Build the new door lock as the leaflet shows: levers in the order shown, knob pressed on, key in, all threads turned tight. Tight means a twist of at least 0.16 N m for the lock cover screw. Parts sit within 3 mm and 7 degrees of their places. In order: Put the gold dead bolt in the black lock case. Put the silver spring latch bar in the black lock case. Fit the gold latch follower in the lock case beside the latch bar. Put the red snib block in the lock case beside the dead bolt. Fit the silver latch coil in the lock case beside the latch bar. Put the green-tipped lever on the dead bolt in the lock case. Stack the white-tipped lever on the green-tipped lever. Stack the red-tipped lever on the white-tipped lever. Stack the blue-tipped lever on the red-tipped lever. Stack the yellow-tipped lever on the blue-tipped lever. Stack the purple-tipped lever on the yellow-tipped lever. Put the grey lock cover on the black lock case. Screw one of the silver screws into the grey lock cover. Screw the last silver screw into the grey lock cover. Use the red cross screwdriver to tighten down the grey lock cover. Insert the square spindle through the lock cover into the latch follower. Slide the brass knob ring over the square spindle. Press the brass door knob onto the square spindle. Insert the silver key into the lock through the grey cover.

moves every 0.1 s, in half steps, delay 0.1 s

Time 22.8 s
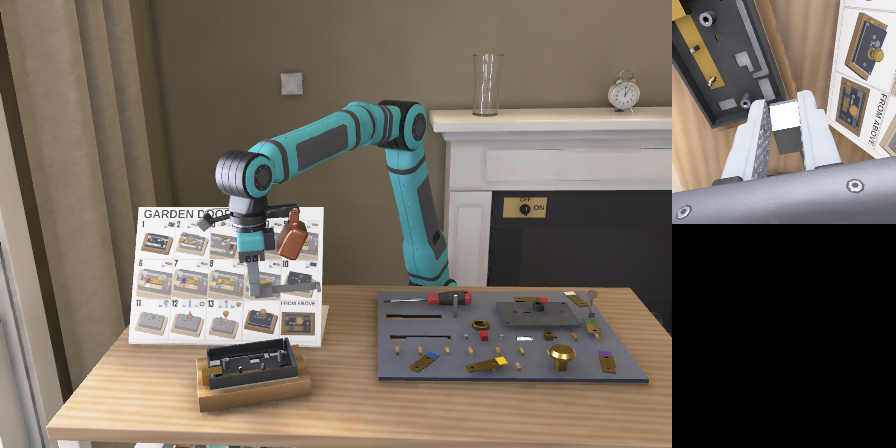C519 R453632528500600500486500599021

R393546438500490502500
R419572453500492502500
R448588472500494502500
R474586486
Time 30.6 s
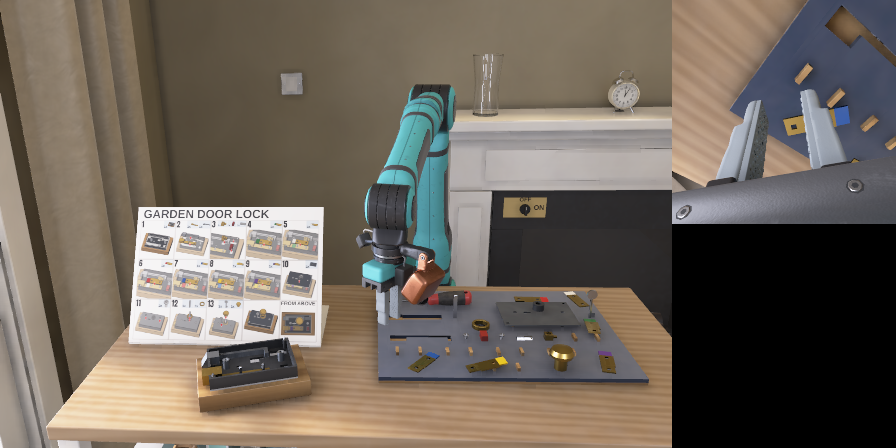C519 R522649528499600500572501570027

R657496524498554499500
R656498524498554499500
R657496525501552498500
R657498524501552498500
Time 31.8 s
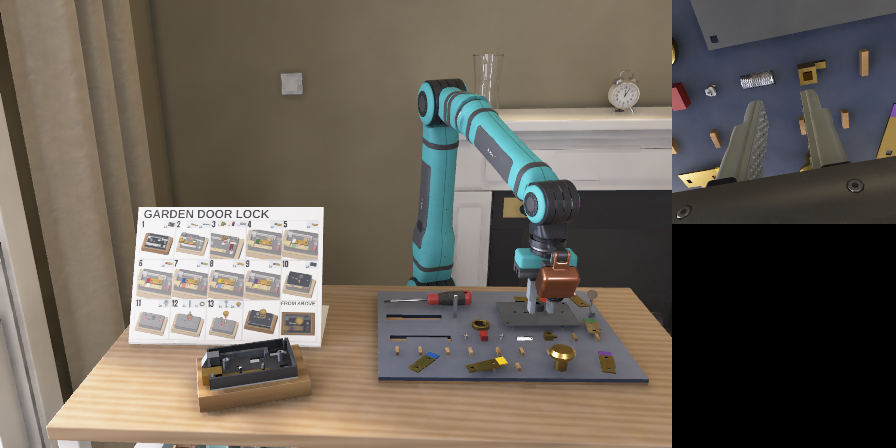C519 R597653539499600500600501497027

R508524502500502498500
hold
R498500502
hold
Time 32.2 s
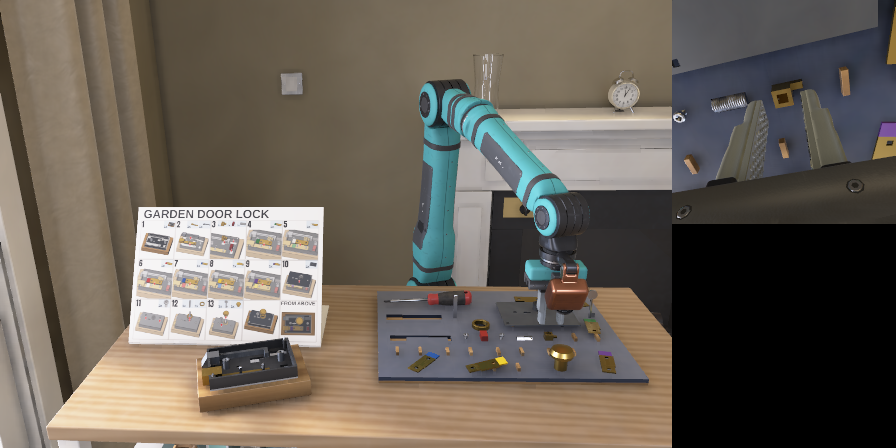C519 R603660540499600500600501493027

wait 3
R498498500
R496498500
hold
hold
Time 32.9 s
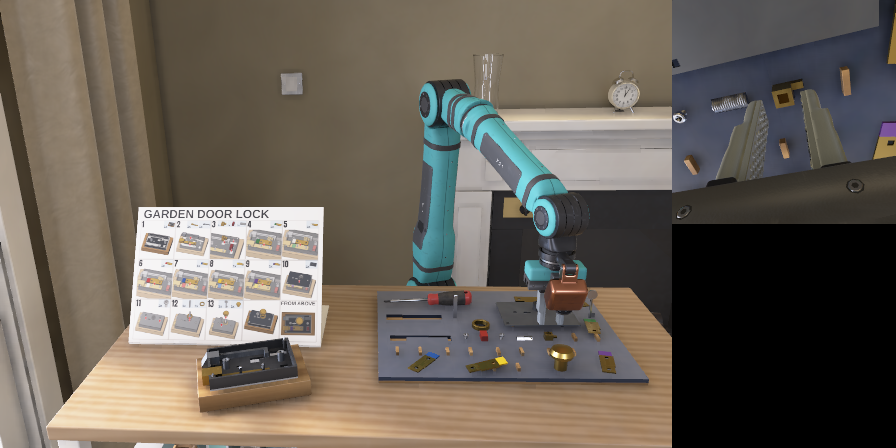C519 R603661540500600500600500493027

hold
R498516502
R498534502
R498544502500502500500
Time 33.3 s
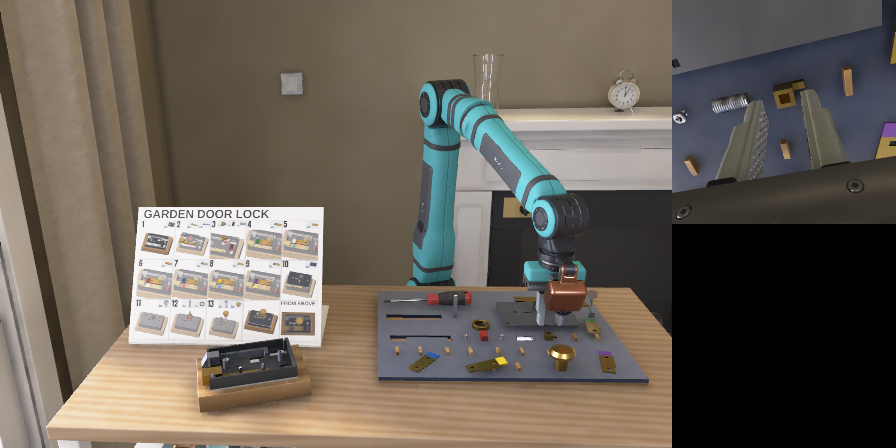C519 R602662540500600500600500493027

R500536500
R500520502
R500508502500500500474
hold
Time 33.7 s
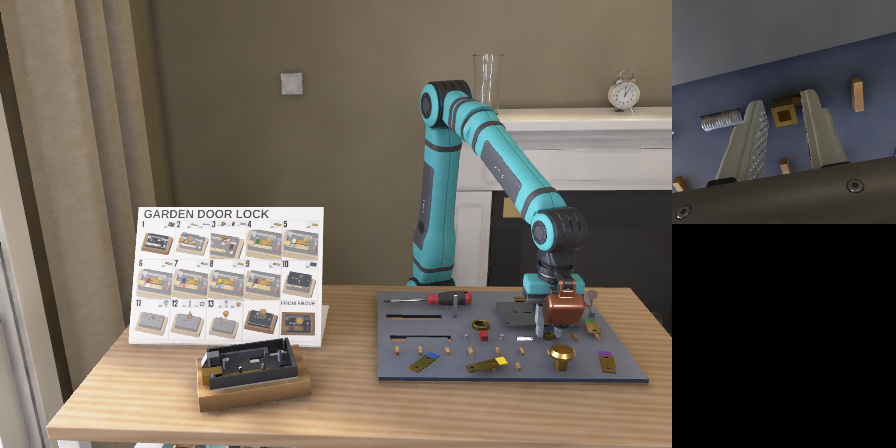C519 R602668540500600500600500492023

R498498502
hold
R498496502
R498488502
R498474500
R494444500
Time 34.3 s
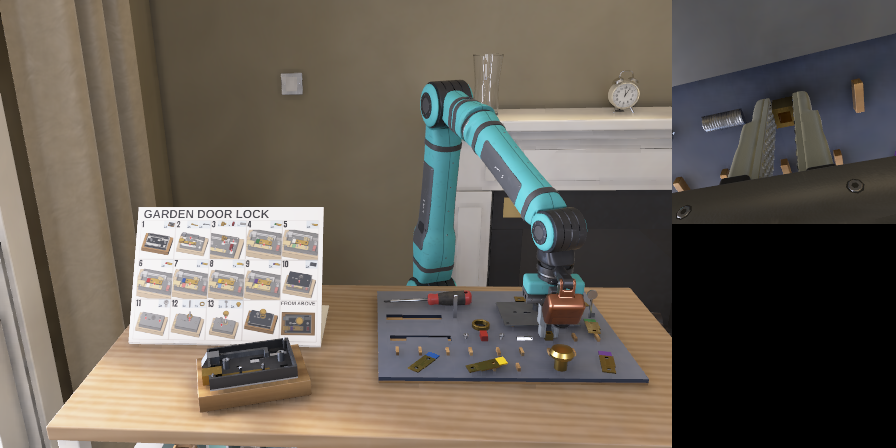C519 R602668540500600500600500492015

R486416499500498498500
R462400497500496498500
R431400491500494500500
R395426485500494500500
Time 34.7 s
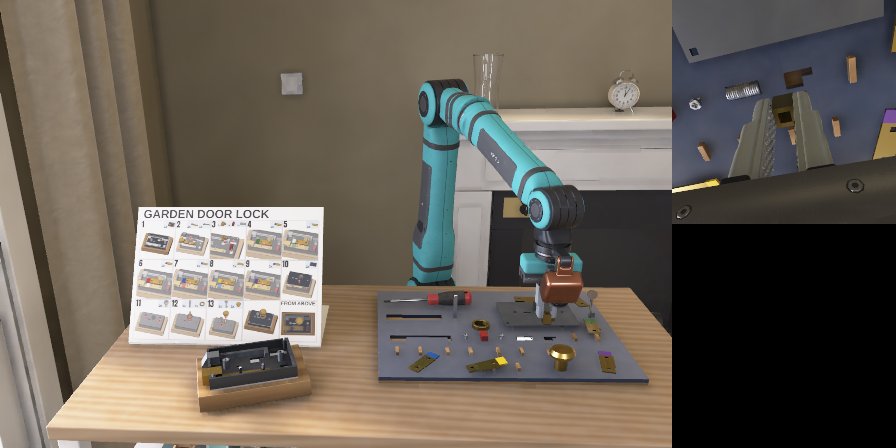C519 R599654539500600500600500494015

R369454479500494500500
R353480479500492500500
R349492478500490502500
R347496478498490502500
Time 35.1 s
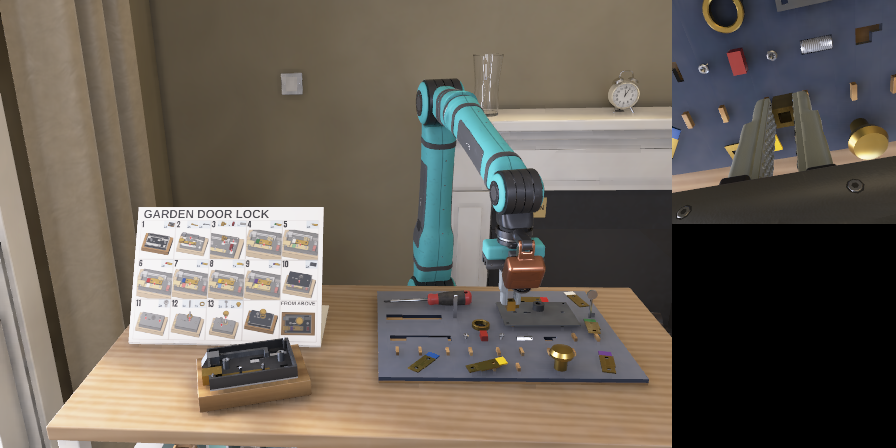C519 R577646536501600500600499498015

R346500478498492502500
R346500477500492502500
R346500478500490502500
R347498478500490502500
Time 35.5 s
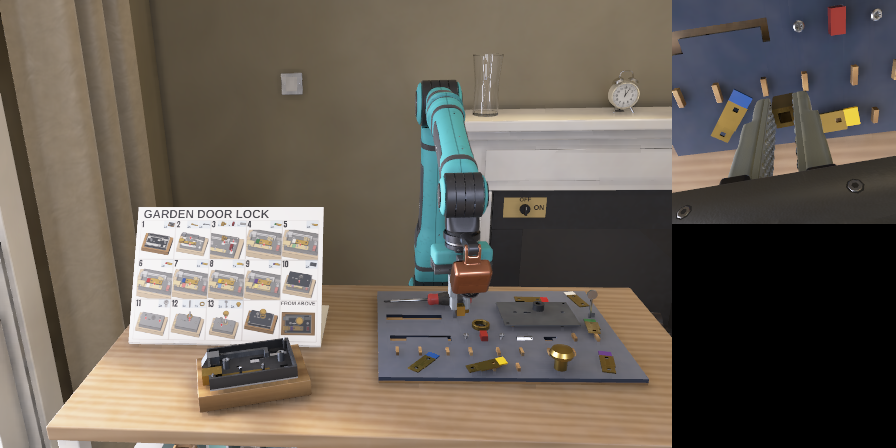C519 R551646532501600500600499503015

R347498478500490502500
R347498477500490504500
R347498477500490504500
R347500477500490502500
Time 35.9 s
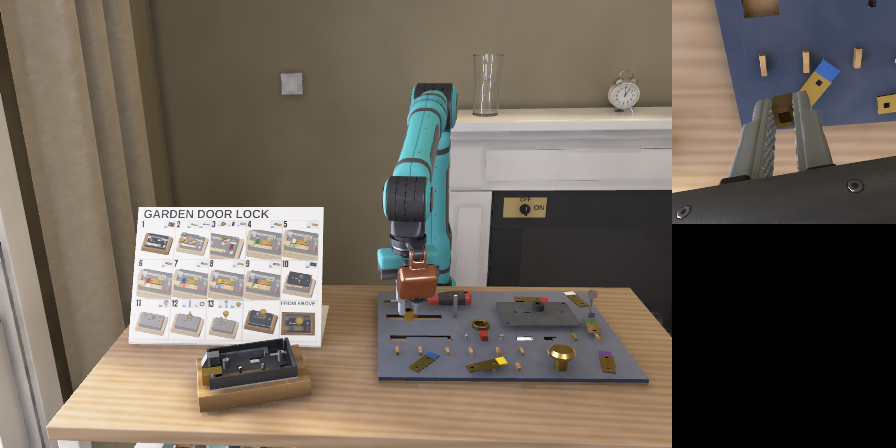C519 R524646528501600500600499509015

R347500478500490502500
R348500476500492502500
R348500476500492502500
R350500476500492502500
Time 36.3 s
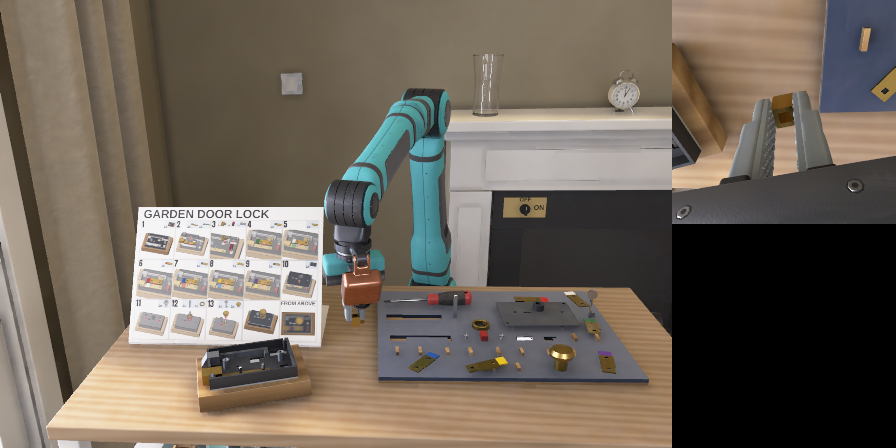C519 R498646524501600500599499515015

R350500477500490502500
R350504477500492502500
R352508477500492502500
R363518479
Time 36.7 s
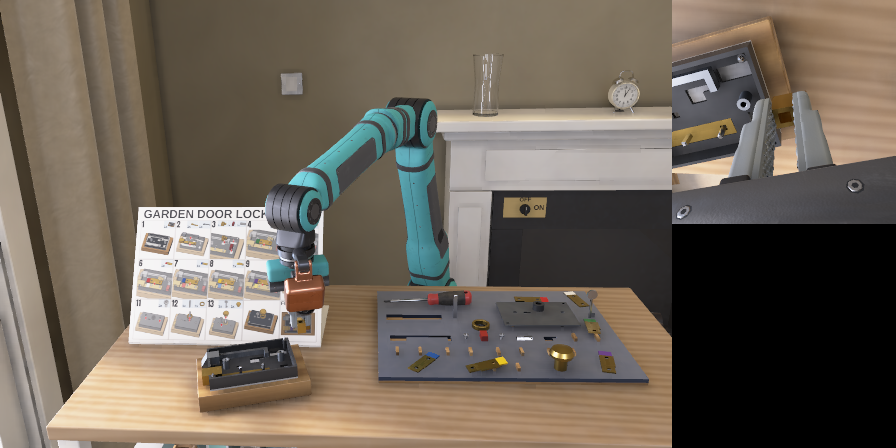C519 R472647519501600500598499520015

R383526482500496502500
R422532489
R458532495
R488522499
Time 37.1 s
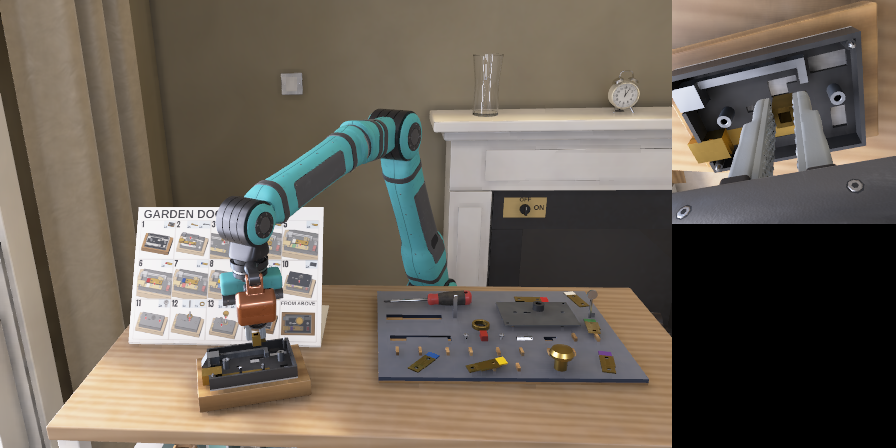C519 R452652517501600500598500522015

hold
hold
R502498500
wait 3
R504496501
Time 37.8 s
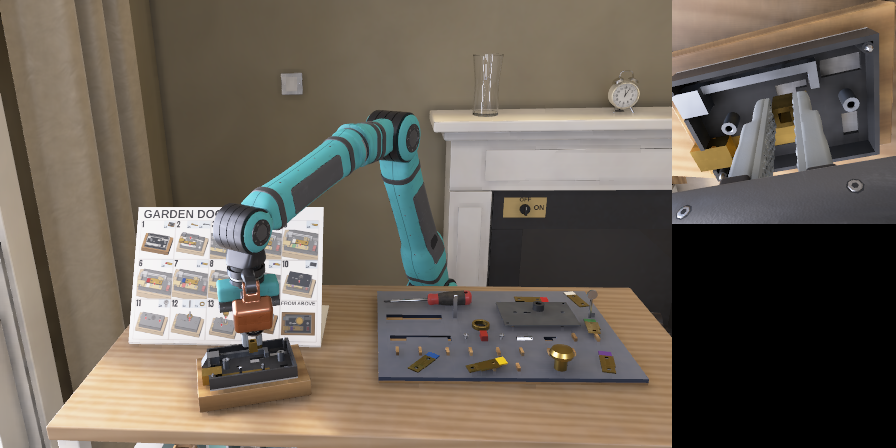C519 R452654516500600500598500522015

R506496501
hold
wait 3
R502498500
R502500502
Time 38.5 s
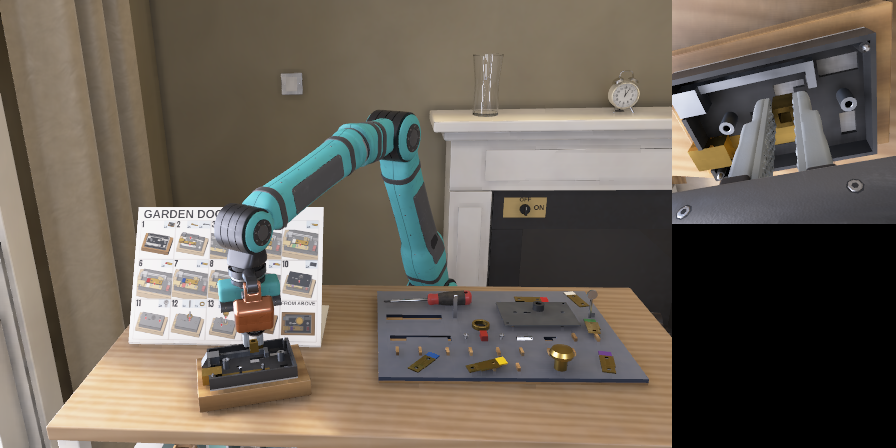C519 R452654516500600500598500522015

R502504502
R502508502
R502510500
R502512500
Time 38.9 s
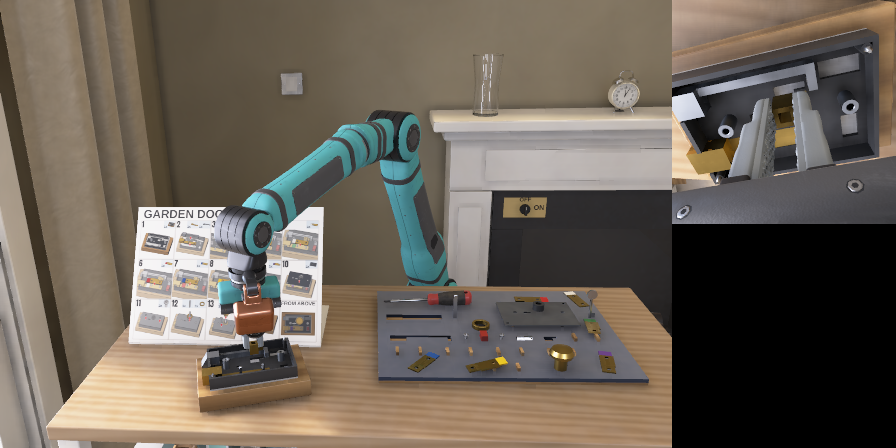C519 R452655516500600500598500522015

R502510502
R502510502
R502510502
R502512500
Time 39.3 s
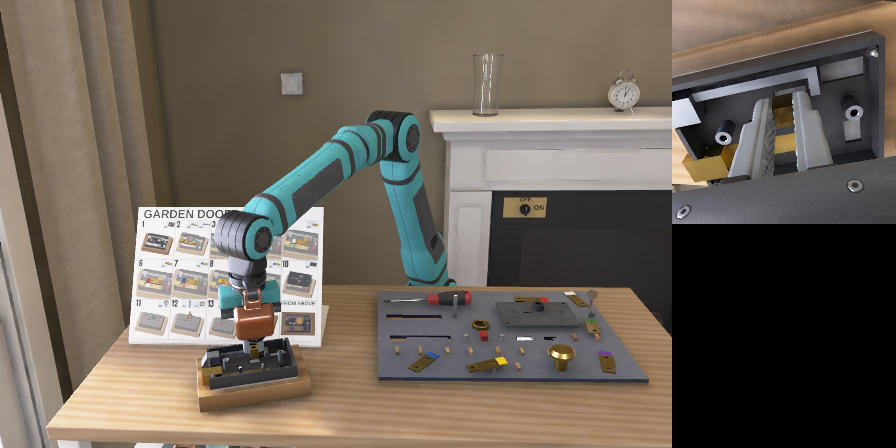C519 R452658516500600500598500522015

R502510500
R502510500
hold
hold
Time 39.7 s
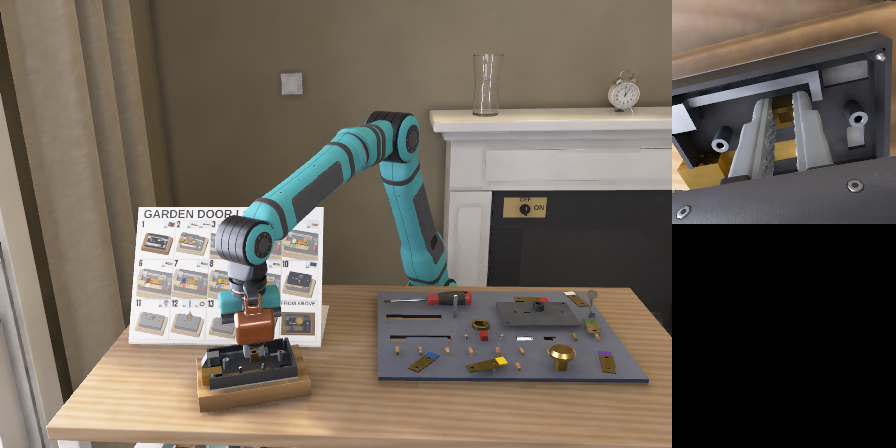C519 R452660516500600500598500522015

hold
R503498503500500500510
R503498503500500500505
R503498503
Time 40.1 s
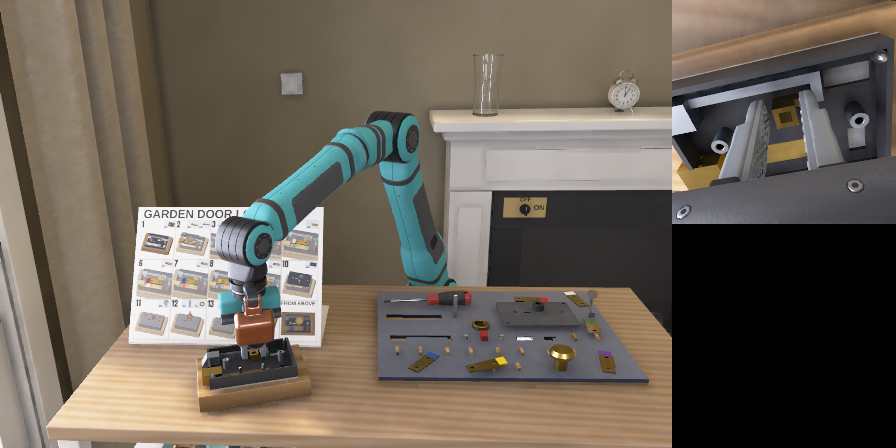C519 R452660516500600500598500522024

hold
hold
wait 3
R502486502
R502466502
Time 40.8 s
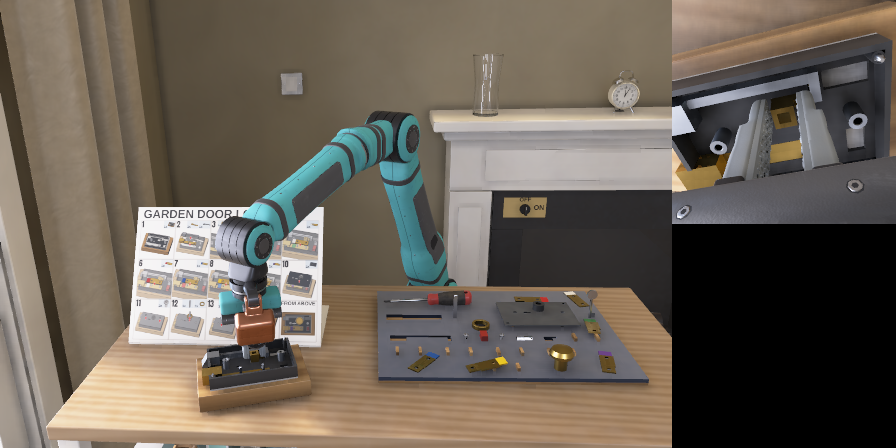C519 R452660516500600500598500522020

R516446503500496500500
R540434505500492500500
R580442510500482500503
R616462514500472500500
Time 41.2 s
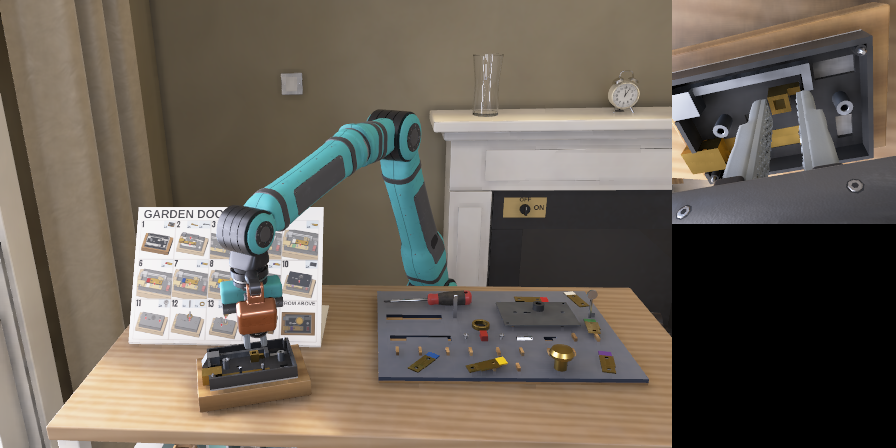C519 R454654517500600500597500524020

R642484518500462500505
R654494518500454500500
R656496518500450500500
R657496518498448499500
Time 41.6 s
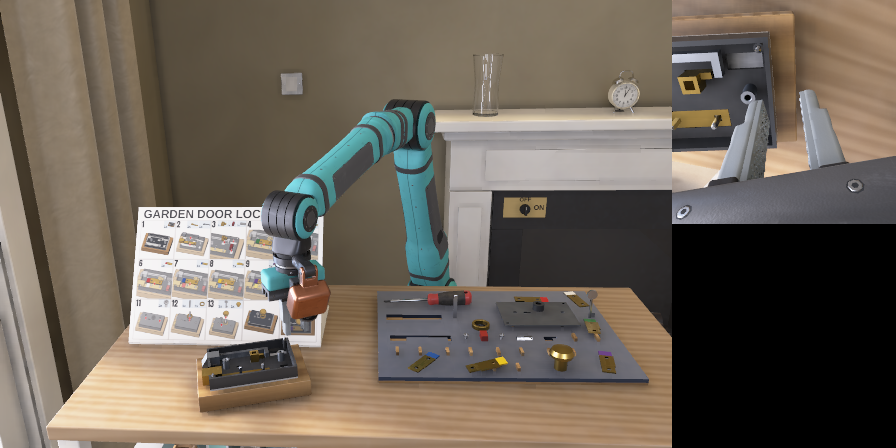C519 R476649519500600500591500542025

R659498519498448499505
R659498518499448497500
R659498519501448498500
R658498519501448499500
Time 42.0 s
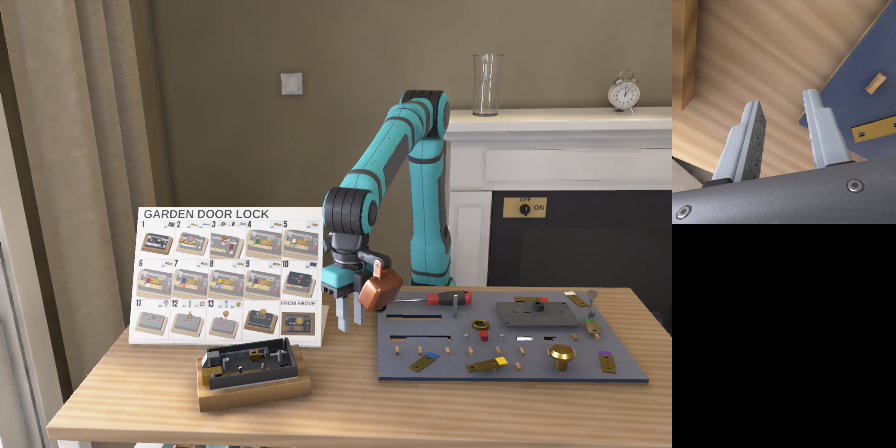C519 R499649521499600499576501565030

R659498523500448500500
R658498527499448498500
R655496532501450497500
R654498538501450497500
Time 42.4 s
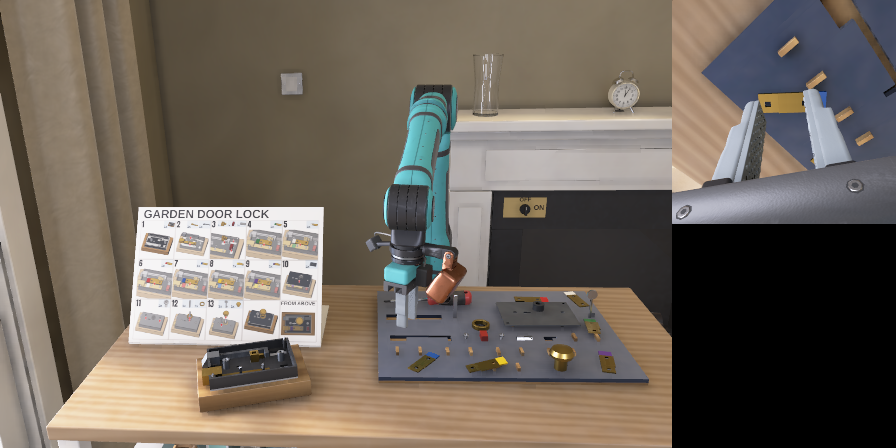C519 R530649525499600500549501587030

R650500548501450497500
R645502563499452498500
R626516568499460498500
R599540561500472498500
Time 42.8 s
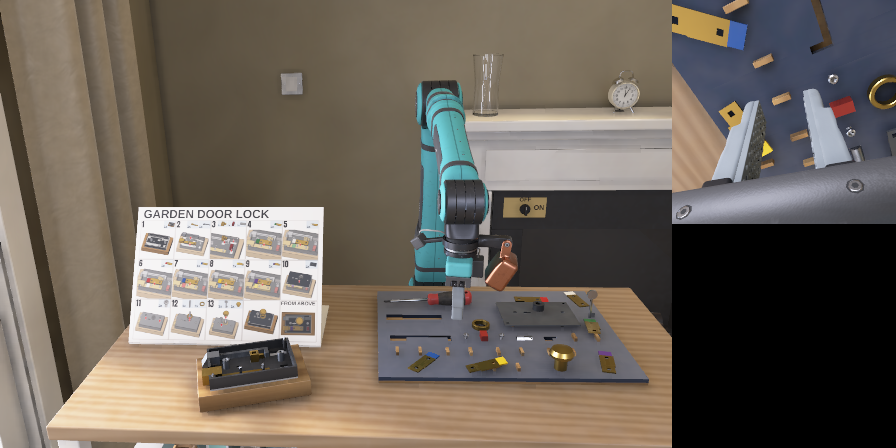C519 R556649533499600500521500598030

R565558543502482498500
R533558523
R513542511
R502522504
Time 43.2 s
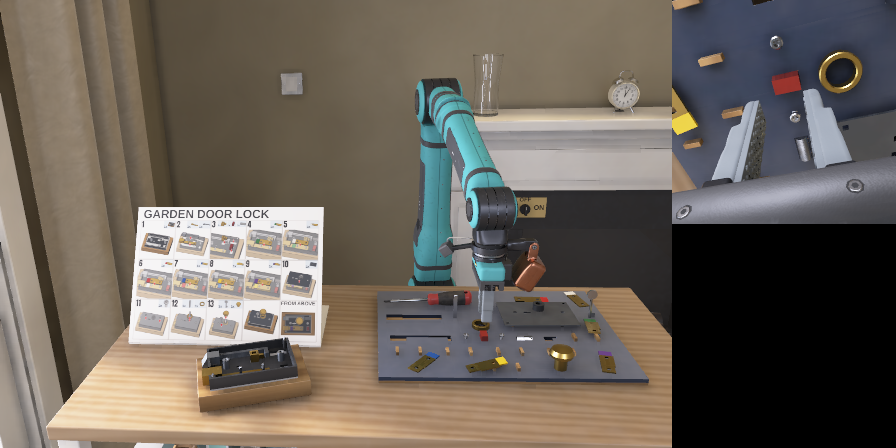C519 R569658541500600500507500600030

hold
hold
hold
hold
hold
